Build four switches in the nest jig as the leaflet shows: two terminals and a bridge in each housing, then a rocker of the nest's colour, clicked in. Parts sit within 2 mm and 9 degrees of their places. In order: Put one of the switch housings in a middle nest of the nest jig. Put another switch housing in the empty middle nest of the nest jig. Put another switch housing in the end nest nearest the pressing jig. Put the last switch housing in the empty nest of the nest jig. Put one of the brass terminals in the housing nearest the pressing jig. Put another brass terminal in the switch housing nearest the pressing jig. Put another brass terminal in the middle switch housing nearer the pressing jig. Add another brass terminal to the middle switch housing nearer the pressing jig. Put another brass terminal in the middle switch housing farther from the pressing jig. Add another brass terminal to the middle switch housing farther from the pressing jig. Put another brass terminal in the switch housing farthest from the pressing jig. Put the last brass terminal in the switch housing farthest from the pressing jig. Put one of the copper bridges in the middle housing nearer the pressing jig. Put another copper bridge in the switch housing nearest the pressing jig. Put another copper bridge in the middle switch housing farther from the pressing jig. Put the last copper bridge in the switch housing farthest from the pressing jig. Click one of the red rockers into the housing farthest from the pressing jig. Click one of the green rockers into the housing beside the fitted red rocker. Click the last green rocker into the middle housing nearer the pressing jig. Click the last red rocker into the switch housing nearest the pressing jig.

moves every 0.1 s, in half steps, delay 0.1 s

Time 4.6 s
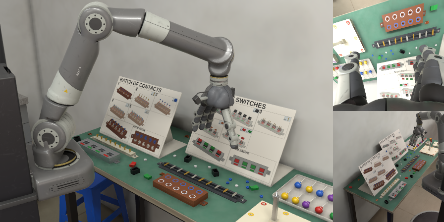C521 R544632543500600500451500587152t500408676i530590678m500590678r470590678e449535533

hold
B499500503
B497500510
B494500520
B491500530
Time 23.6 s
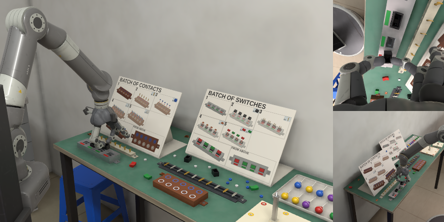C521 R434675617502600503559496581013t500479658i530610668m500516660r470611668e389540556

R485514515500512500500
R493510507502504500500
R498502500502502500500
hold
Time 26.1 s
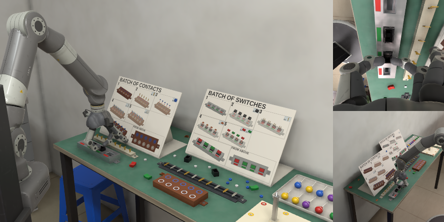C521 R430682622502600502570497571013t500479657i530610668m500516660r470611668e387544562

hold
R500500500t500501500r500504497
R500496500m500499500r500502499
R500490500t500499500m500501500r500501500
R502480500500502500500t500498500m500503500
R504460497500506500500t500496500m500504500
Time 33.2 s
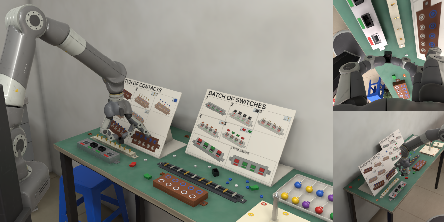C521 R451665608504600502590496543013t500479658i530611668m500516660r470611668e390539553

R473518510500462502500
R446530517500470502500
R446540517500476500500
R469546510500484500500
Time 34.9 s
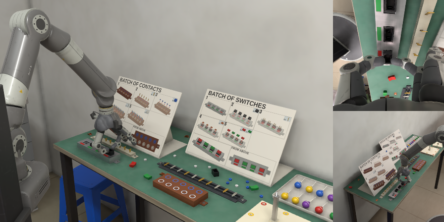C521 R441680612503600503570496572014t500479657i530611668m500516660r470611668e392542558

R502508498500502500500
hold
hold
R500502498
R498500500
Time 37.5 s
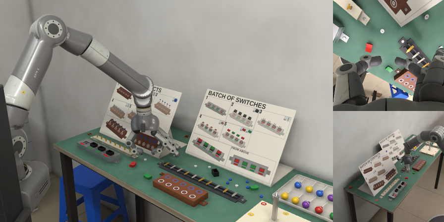C521 R484675590505600499598495483032t500471657i530623659m500526660r470624658e404547561

R615500464499578496500
R616500468499578496500
R617500472500576498500
R617500474498572498500
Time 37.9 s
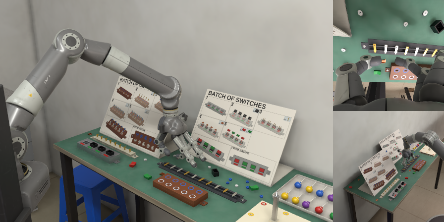C521 R510675583504600495571494429032t500471658i530624657m500526660r470625657e418561569

R614502477497564496500
R607502482499558496500
R597504484502550498500
R587512484502540498500
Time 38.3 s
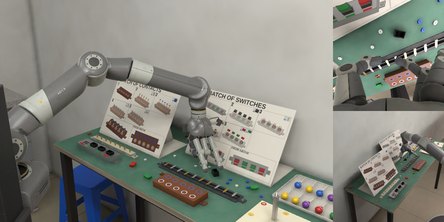C521 R535675578502600492528492404032t500471658i530624657m500526660r470625657e436581570

R571520488500530498500
R545526493500522498500
R522526498502514498500
R508512500
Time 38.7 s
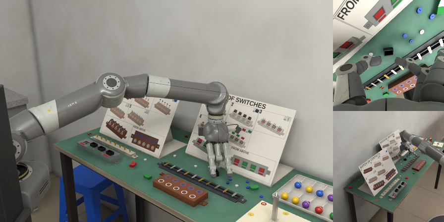C521 R548680575499600491506491401032t500471658i530624657m500526660r470625657e452598562

hold
hold
hold
R500500500500490500500
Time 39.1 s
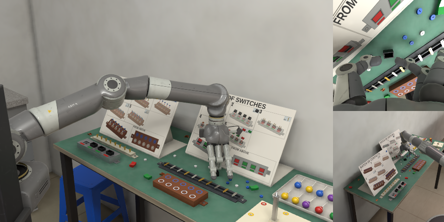C521 R549681575500600491505491401032t500471658i530624657m500526660r470625657e452600561

R501502496500482500500
R501504494500480500500
R499506494500482500500
R500512498500490500500
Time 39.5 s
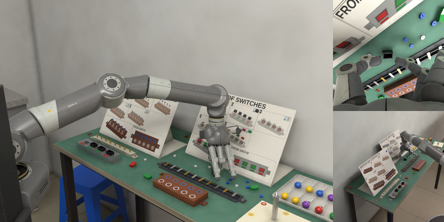C521 R549682574501600492518492402032t500471658i530624657m500526660r470625657e452598561

R500520500
R500522500
R500516500
R500508500
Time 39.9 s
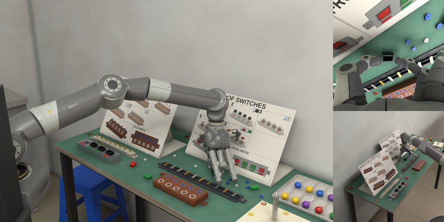C521 R549686574501600492520491402032t500471658i530624657m500526660r470625657e452600562

hold
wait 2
Rt500505500m500495500
hold
Rm500495500
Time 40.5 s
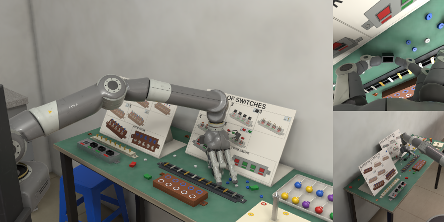C521 R549686574501600492520492402030t500472658i530624657m500525660r470625657e452600562

Rt500503500m500495500
Rt500499500i500499501m500498499r500498501
Rt500500499i500496504m500498498r500495504
R500496500t500501499i500494505m500496498r500493506
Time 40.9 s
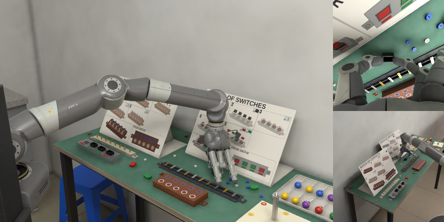C521 R549686574501600492520491402023t500475658i530624657m500522661r470625657e452600562

R500486500r500494505
R492470502500498498500i500497502r500493505
R481454508500496500500t500502499m500497499r500493505
R455452521500494500500i500502498
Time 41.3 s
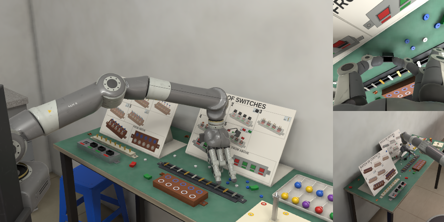C521 R548683574502600492521491403023t500474658i530615665m500521660r470616664e451597562

R426462536500492500500r500497503e426432550
R400476549500490500500
R392490553500490500500
R392498553500488502500i500505496r500501499
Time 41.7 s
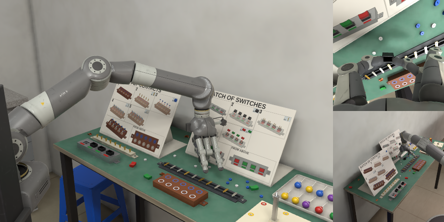C521 R533675582503600493527492404023t500474658i530612668m500521660r470612667e436583571

R390500553500488502500
R390500553498486502500
R390500553498486502500r500499500
R392500553500486502500
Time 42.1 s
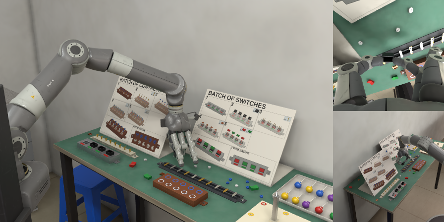C521 R512675592503600494534493406023t500474658i530612668m500521660r470613667e416571578

R392500551500486502500
R392500551500484502500
R392500553500484502500
R392498553500486502500
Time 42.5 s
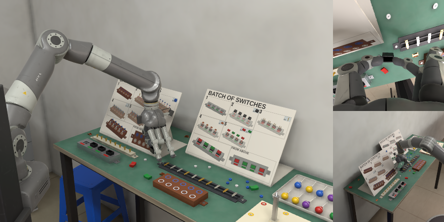C521 R485675605504600495547494412023t500474658i530612668m500521660r470611667e398562580

R394498552500486502500
R392500553500486502500
R392500553500484502500
R392500553500486502500
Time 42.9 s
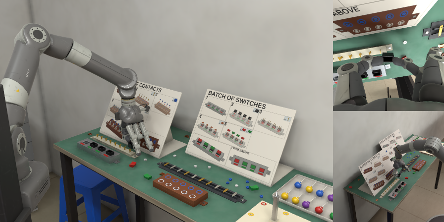C521 R461675617504600496556494417023t500474658i530612668m500521660r470611667e382557578

R394500552500488502500
R394500550500486502500
R394500550502486502500
R402500549502490502500
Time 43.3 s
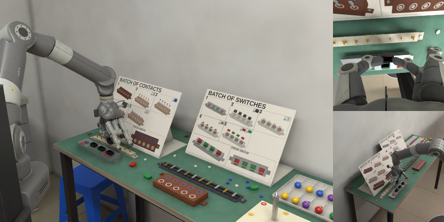C521 R436675629504600497565495424023t500474658i530612668m500521660r470611667e369555576

R411502543500492502500e455508499
R424504536500494502500
R439504531500494502500
R457508521
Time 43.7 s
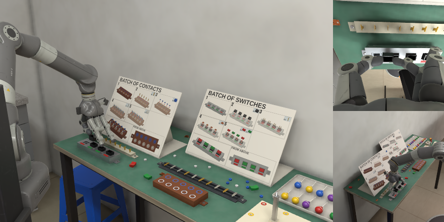C521 R416675638503600498570496429023t500474658i530612668m500521660r470611667e359555575

R474514511500498502500
R487512507
R496504503
hold
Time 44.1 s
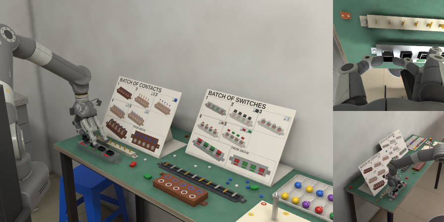C521 R409677641502600498571497430023t500474658i530612668m500521660r470611667e356557576

hold
R500508500
R500516500
R502516500
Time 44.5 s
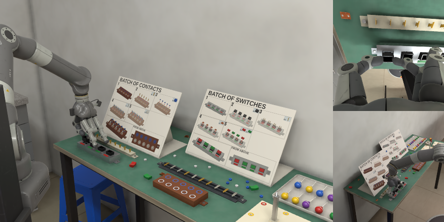C521 R409679642502600498571497430023t500474658i530612668m500521660r470611667e356557577

R502512500
R500508500m500498500r500499501
R500508500
hold
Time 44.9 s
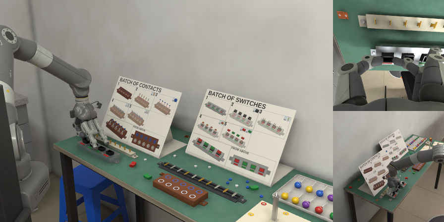C521 R409680642502600498571497430023t500474657i530612668m500521660r470611667e356558578

hold
hold
hold
R500498500i500503498
R500496500t500499500i500501500m500500499
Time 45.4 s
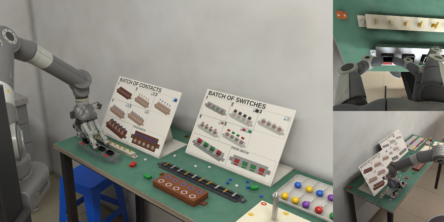C521 R409681642502600498571497430023t500474657i530612668m500521661r470610668e356559578

R502490500500502500500t500498500m500502500
R505484497500506500500t500497500m500503500
R528484488500520498500t500497500i500504497m500506500r500504497
R555486479500538498500i500508494r500509494
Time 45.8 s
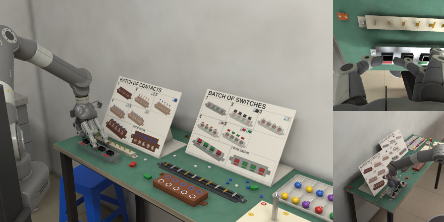C521 R410680642502600498571497429025t500473657i530612667m500522660r470610668e356558577

R578492470498562500500i500509493m500503500r500511492
R590498463498580500500i500508493r500509493
R590500463498586500500r500505496
R588500464498588500500i500503497r500504496
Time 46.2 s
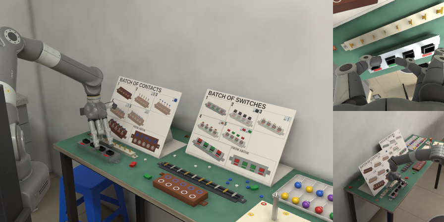C521 R426677635501600496532496405032t500471657i530621660m500527660r470621661e360561580

R589500465498588500500i500505496
R589500465498586500500
R588500464498578500500i500504496
R581502465498566500500i500501499
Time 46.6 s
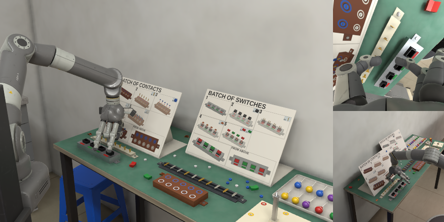C521 R446677627497600495464494407032t500471657i530624658m500527660r470624657e368569588

R562504475500548500500
R543506483500528498500
R521504492500512498500
hold
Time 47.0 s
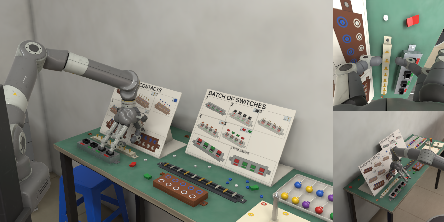C521 R460678621495600495431493428032t500471657i530625657m500527660r470624657e376575592

R500498500500500500500
hold
hold
R500516498t500504501m500496500
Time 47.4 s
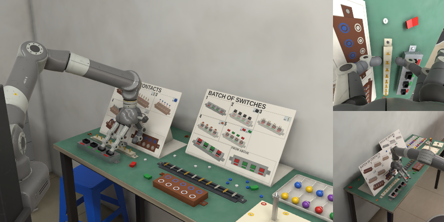C521 R461678621495600495430493429032t500471657i530625657m500527660r470624657e377575592

R500528498t500510501m500495500
R500528500m500495500
R500518500t500503500m500495500
R500508500t500502500m500495500
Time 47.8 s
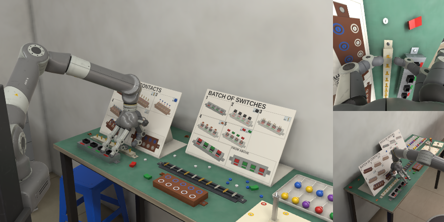C521 R461683621495600495430493429021t500478658i530625657m500522660r470624657e377578593

Rm500495500
Rt500503500
Rt500501499i500498501m500497499r500498502
Rt500503499i500500499m500496500r500501500
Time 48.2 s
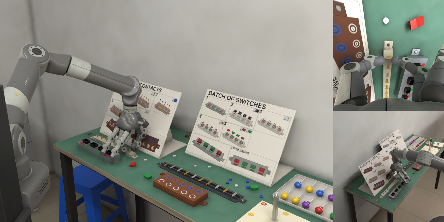C521 R461684621495600495430493429015t500479659i530625657m500518660r470624657e378578594

Rt500505499i500501499m500495500
Rm500495500
Rt500504500m500495500
Rt500499500m500499500
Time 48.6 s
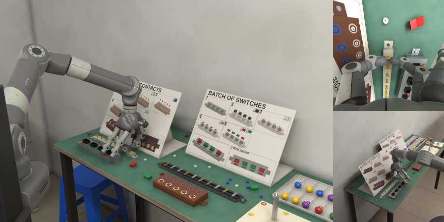C521 R461684621495600495430493429006t500483658i530625656m500512660r470624657e378578594

Rt500500499i500497503m500498498r500499500
Ri500494505r500498502
R500500500t500502499i500493506m500497499r500498502
R500496500
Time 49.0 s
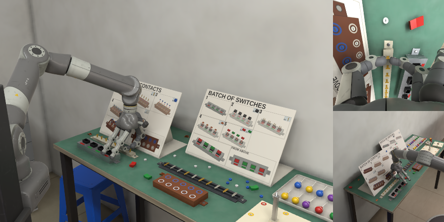C521 R461684621495600495430493429005t500483658i530624658m500512660r470622660e378578594

R500488500i500496503r500499500
R498480498
R491464494
R477450488i500499501r500497502
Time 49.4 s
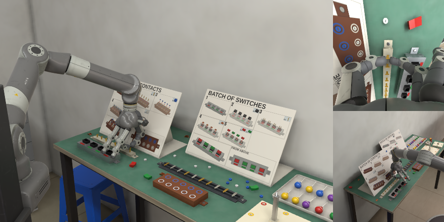C521 R461682621495600495430493429005t500483658i530617663m500512661r470619662e377577593

R452458475
R433476463
R433490463
R445502468
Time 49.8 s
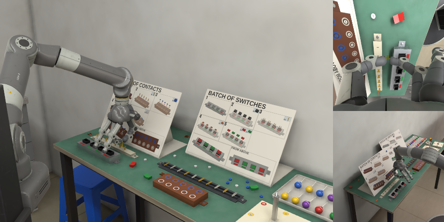C521 R451673615495600496430494429005t500483658i530616664m500512661r470616663e368568587

R463512479
R477514488
R491510494
hold
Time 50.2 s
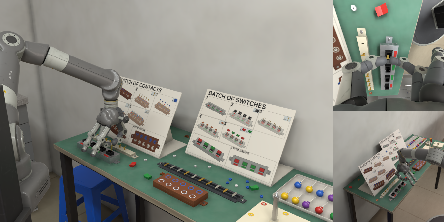C521 R442674611495600496430494429005t500483658i530616664m500512661r470616664e360565584

hold
hold
R500508500
R498516498
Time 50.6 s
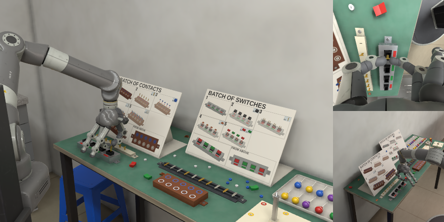C521 R442675610495600495430493429005t500483658i530616664m500512661r470616664e360565584

R498518498
R500516500
R500512500
R500510500
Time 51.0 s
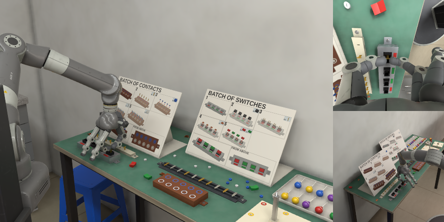C521 R441679610495600495430493429005t500483658i530616664m500512661r470616664e360567585

R500506500
R502504500
hold
R500502500
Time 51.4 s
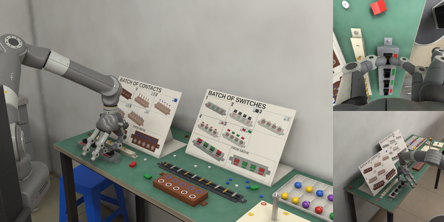C521 R441680610495600495430493429005t500483658i530616664m500512661r470616664e360568586

hold
hold
R500498500m500498499
R500496500t500501500m500499500
R500488502t500499500m500501500
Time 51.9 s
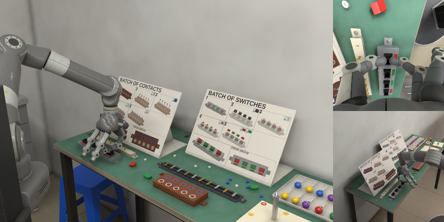C521 R441681610495600495430493429005t500483658i530616664m500512661r470616664e360568586

R506482507t500497500m500502500
R522482526t500496500m500504500
R541488549t500499500i500504497m500505500r500504497
R549500561i500506495r500506495
